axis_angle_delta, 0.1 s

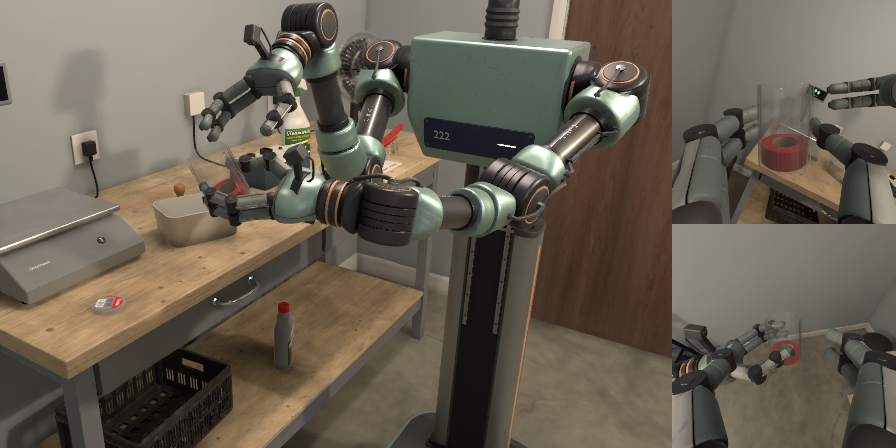R 656 -168 1319, 85 6 -53, -3 -99 -16, 90, tips 0 -54 146, 12 53 147, -12 54 146. L 710 -154 1258, 21 -98 6, -92 -17 35, 50, tips 0 35 145, 12 -33 146, -12 -32 146. Camera 1330 404 1535, -79 -48 -38, -53 85 2

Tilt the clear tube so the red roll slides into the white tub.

right position: 0.0 0.0 0.0; thumb: 0.0 0.0 -0.1; index: 0.0 0.0 0.0; middle: 0.0 0.0 0.1
left position: 0.0 0.0 0.0; gripper: 3.5; thumb: 0.0 -3.2 -1.1; index: 0.0 2.6 -0.8; middle: 0.0 2.6 -0.8
